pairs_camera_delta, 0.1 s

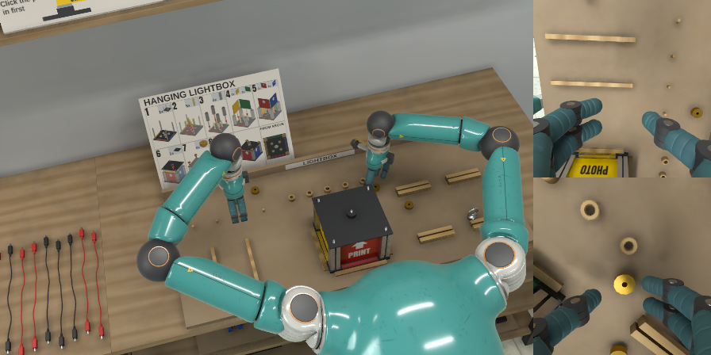R 316 7 1882, 8 62 78, 52 -69 50, 39, tips 0 -29 145, 12 27 146, -12 28 146. L -77 80 1678, 7 63 77, -22 -75 63, 38, tips 0 28 145, 12 -27 147, -12 -27 147. Base. Camera 1549, -8 -63 -77

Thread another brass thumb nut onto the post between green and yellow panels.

R: position x=+2 y=+10 z=+14 rotation rx=-0.4 ry=+0.2 rz=-0.1 grip=-6 thumb thumb_x=+0 thumb_y=+2 thumb_z=+0 index index_x=+0 index_y=-2 index_z=+0 middle middle_x=+0 middle_y=-2 middle_z=+0 | L: position x=+0 y=+0 z=+0 grip=+1 thumb thumb_x=+0 thumb_y=+0 thumb_z=+0 index index_x=+0 index_y=+1 index_z=+0 middle middle_x=+0 middle_y=+0 middle_z=+0 | base forward=+0 left=+0 turn_left=+0.0
